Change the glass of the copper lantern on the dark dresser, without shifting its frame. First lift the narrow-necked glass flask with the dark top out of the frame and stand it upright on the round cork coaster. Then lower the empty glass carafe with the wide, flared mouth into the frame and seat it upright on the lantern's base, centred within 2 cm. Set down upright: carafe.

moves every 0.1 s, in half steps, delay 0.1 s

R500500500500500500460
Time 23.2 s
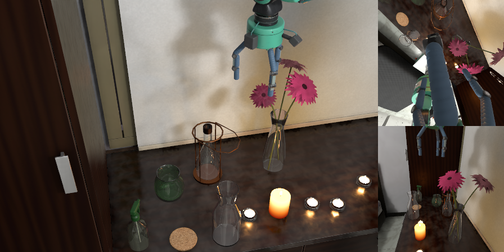C540 R548695535500600500473500596128e641592452

R493504498500500500460
R483510496500500500460
R464522495
R444534493
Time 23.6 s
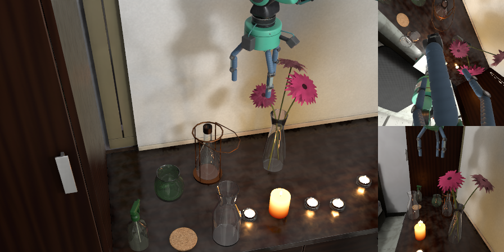C540 R545696534500600500473500596122e640592453

R425546494500500500460
R415552494500500500464
R414556498
R413558504
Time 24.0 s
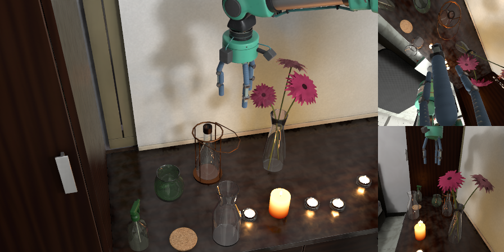C540 R530706533501600500473500596088e629598458

R418560513
R422562523
R435564541
R450562562
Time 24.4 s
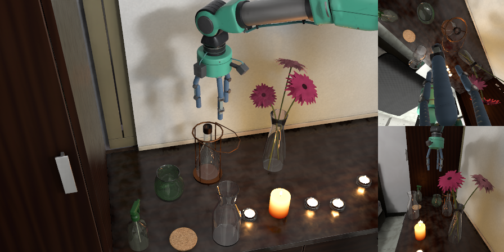C540 R513719537501600500473501596080e614607466

R471558579
R491554587
R503558585
R505568575
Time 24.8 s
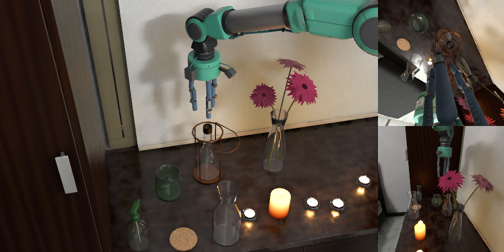C540 R507732553501600499473501596054e603619477

R503578558
R504580539
R504566523
R502546511
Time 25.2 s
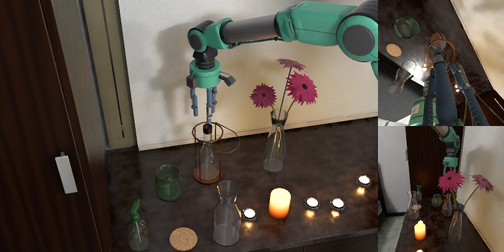C540 R508748563501600499473501596054e599628486

R501524502501500502500
R500508500
R500500500
hold
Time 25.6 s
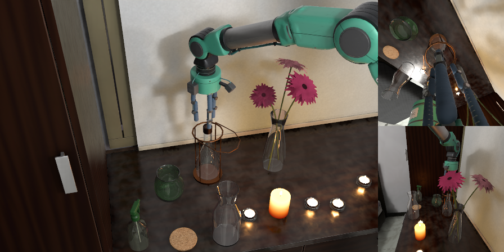C540 R508753564500600500473500596054e598630488

hold
R502504499
R504512499
R506528498
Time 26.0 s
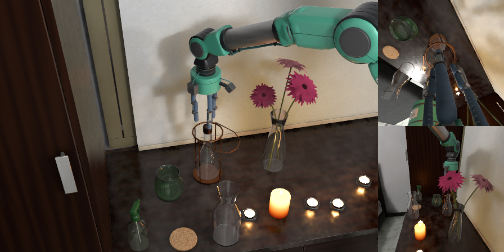C540 R508753564500600500473500596054e598630488

R506544498
R505554496
R502552499
R500538500
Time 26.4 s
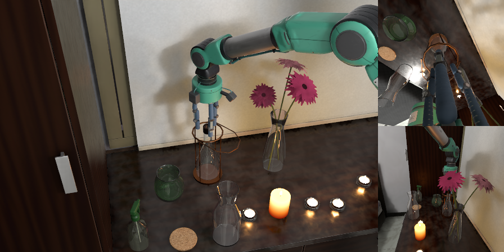C540 R509763564500600500473500596054e597633489

R500526500
R500514500
hold
hold
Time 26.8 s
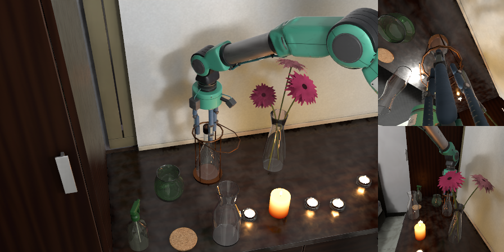C540 R509768564500600500473500596054e595635490

hold
hold
R502500499500500500460
R502500499500500500460
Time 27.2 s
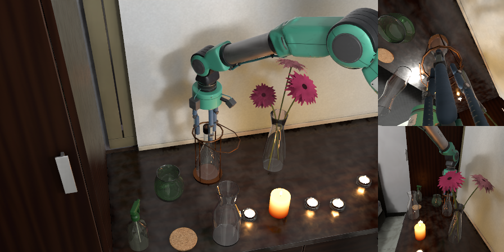C540 R509768564500600500473500596054e595635490

R500500500500500500460
R500498500500500500460
R500498500500500500466
hold
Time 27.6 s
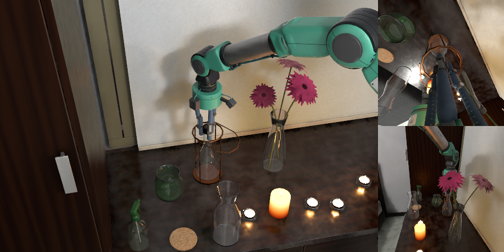C540 R509768564500600500473500596029e595635490

hold
hold
hold
hold
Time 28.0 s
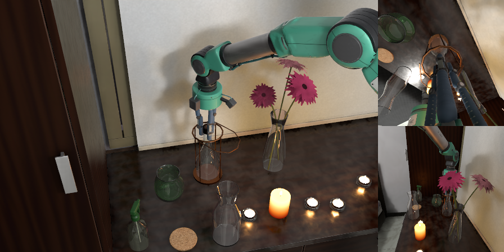C540 R509768564500600500473500596029e595635490

hold
hold
hold
R500496500
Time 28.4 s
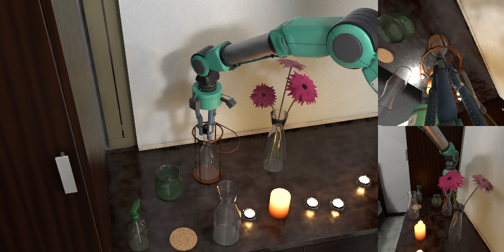C540 R509768564500600500473500596029e595635490

hold
hold
hold
R502484499
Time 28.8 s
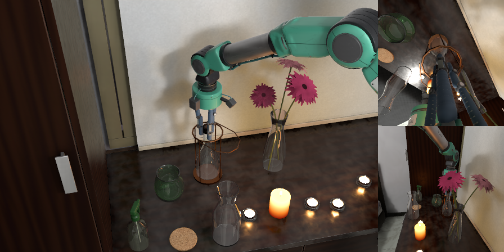C540 R509768564500600500473500596029e595635490

R502466499
R500440500
R498418501
R500400500
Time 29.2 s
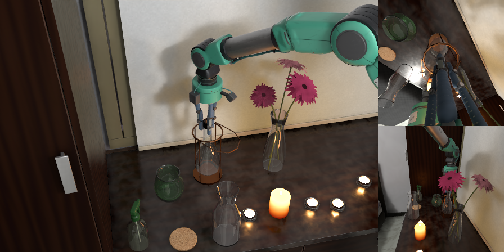C540 R509760564500600500473500596029e597632489

R500390500
R500390500
R500388500
R500388500
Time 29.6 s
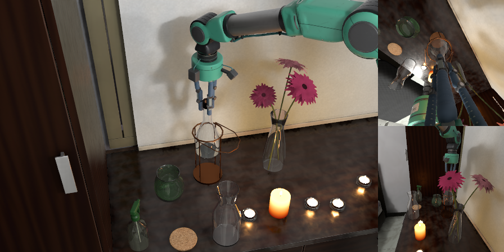C540 R509737564500600500473500596029e601625485

R500388500
R498390501
R500396497
R494416481
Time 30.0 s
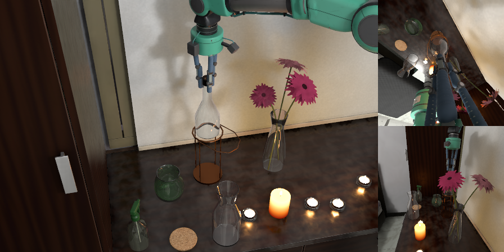C540 R509714564500600500473500596029e605620482

R487438458
R478460429
R474472406
R470482396
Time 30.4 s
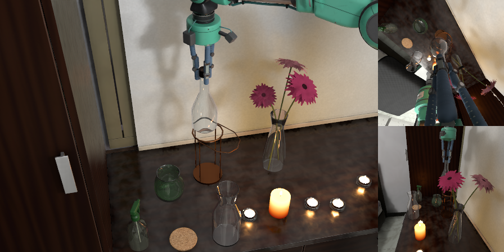C540 R506702553500600500473500596029e606616476

R469488394
R470494396
R469496394
R469500394
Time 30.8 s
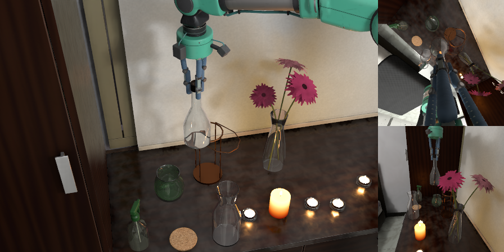C540 R499700530500600501473499596029e607610465

R470506396
R471520397
R471530400
R474548409
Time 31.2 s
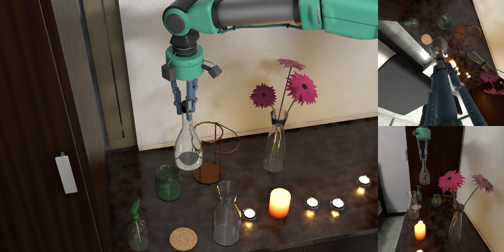C540 R493703508500600501473499596029e607607455

R477562419
R482578434
R486590448
R491600465
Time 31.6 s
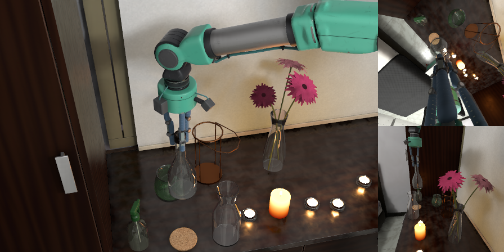C540 R488718492500600501473499596029e604608449

R494604478
R498606491
R500606497
R503602500
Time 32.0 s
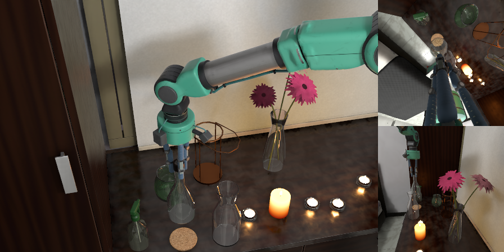C540 R487741488500600500473500596029e598613449

R503592500
R501566502
R500542500
R500516500
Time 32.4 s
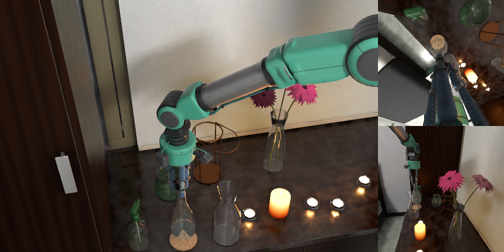C540 R487758488500600500473500596029e592620451

hold
hold
R500508500
R500520500
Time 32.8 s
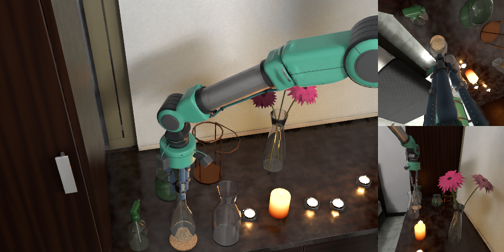C540 R487760488500600500473500596029e591621452

R502532499
R503534497
R503528497
R502518499
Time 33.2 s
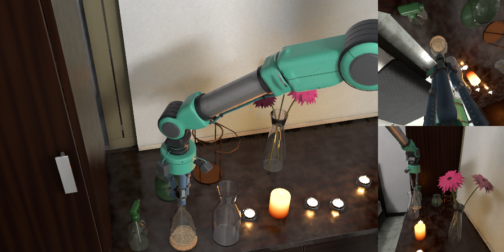C540 R487767488500600500473500596029e589623452

R500506500
R500502500
hold
hold
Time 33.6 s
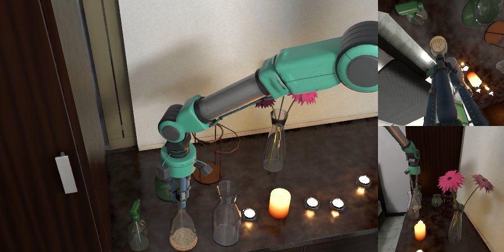C540 R487769488500600500473500596029e588624453

R500500500500500500516
hold
hold
hold
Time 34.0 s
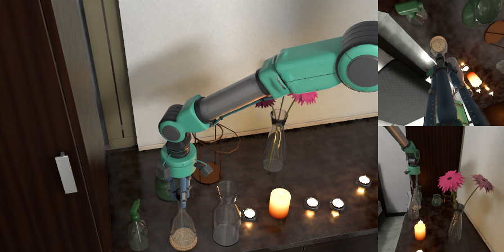C540 R487769488500600500473500596039e588624453

hold
hold
hold
hold
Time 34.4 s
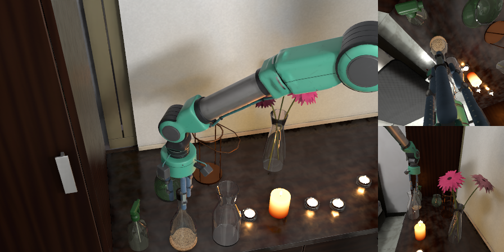C540 R487769488500600500473500596045e588624453

R500486500500500500540
R500470500500500500540
R501446502500500500540
R506432500500500500540
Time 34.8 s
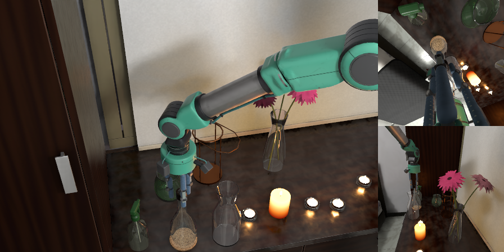C540 R487764488500600500473500596045e589623452

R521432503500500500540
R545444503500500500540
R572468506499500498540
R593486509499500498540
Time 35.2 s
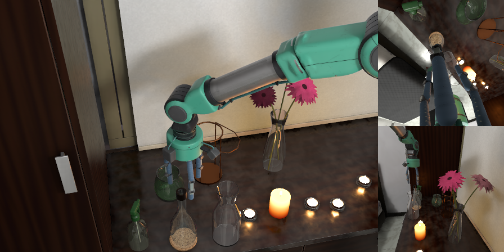C540 R494752488499600500473500596085e597616450

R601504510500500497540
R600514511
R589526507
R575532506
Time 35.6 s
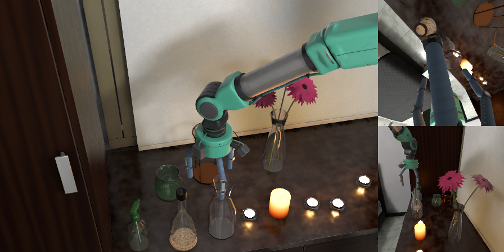C540 R514753491500600500473500596128e610608449

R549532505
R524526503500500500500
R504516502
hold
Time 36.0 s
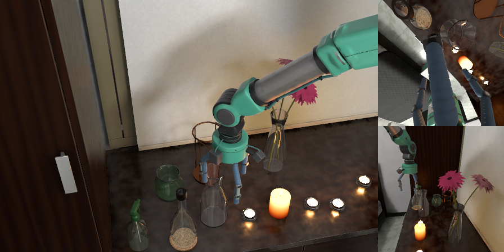C540 R523760491499600500473500596128e615606450

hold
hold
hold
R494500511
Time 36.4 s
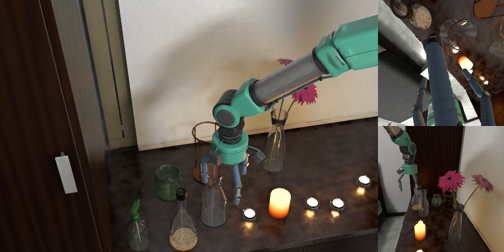C540 R523760491500600500473500596128e614606450

R487502525
R476504548
R466506567
R463512573
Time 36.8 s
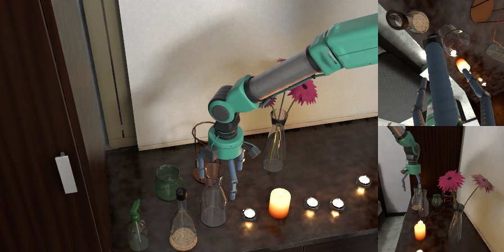C540 R520760498500600500473500596128e612608453

R466518564
R479520543
R489518523
R497510508
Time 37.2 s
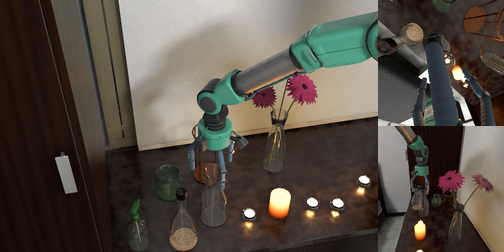C540 R513764510500600499473501596128e604615461

Re490494504
R500500500
hold
R500500500500500500460
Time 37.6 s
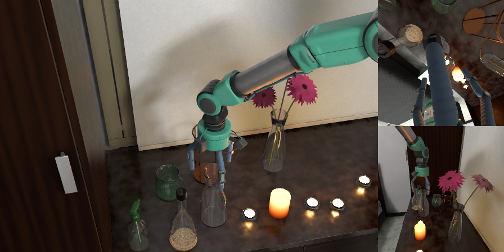C540 R513765511500600500473500596128e603615462

R500500500500500500460
R503500500500500500460
R503498500
hold
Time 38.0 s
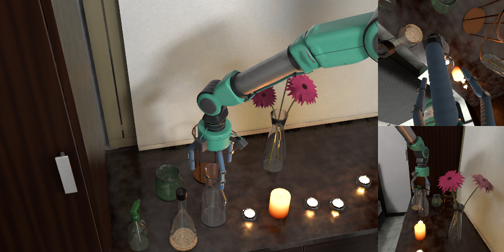C540 R513765511500600500473500596127e603615462

R500500500500500500460
R500498500500500500460
R500498500500500500460
R500500500500500500460
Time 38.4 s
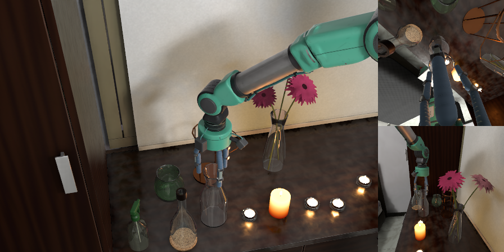C540 R513765511500600500473500596076e603615462

R500500500500500500460
R500500500500500500490
R500500500500500500490
R500500500500500500490
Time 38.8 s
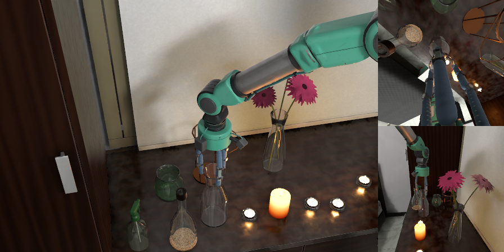C540 R513765511500600500473500596069e603615462

hold
hold
hold
hold
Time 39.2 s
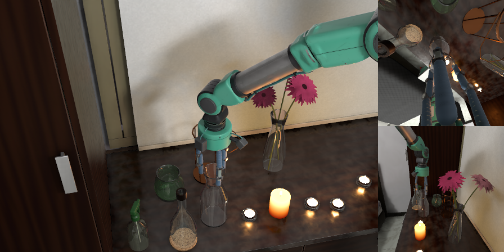C540 R513765511500600500473500596069e603615462

hold
hold
R502488499
R502470499
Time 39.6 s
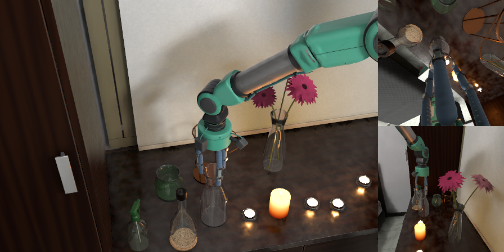C540 R513765511500600500473500596069e603615462

R500440500
R498414501
R498396501
R500390500
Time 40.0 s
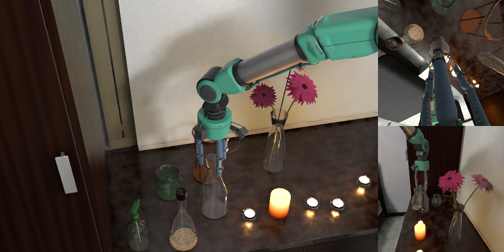C540 R514752511500600500473500596069e607611459

R498386501
R500386500
R498386501
R498386507
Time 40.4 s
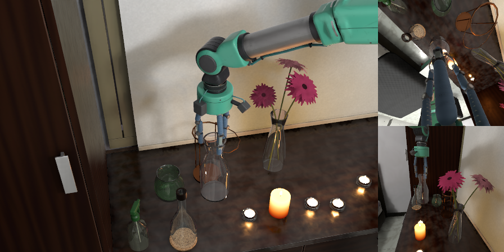C540 R513729511500600500473500596069e615604455

R497392524
R495402546
R494424572
R492446592
